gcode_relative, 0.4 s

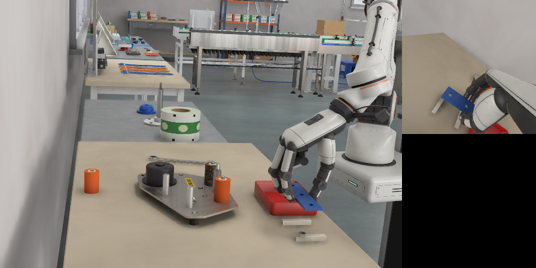R 545 409 937, 3 -1 -100, 99 -16 3, 35, tips 22 38 176, 34 94 178, 9 93 178, -14 61 80, -31 59 73. Base. Camera 1187 1467 1347, -34 -91 -23, -94 33 6

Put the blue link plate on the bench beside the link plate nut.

G91 G1 X-14.5 Y22.5 Z-21.4 A0.0 B0.0 C0.0 S20.0
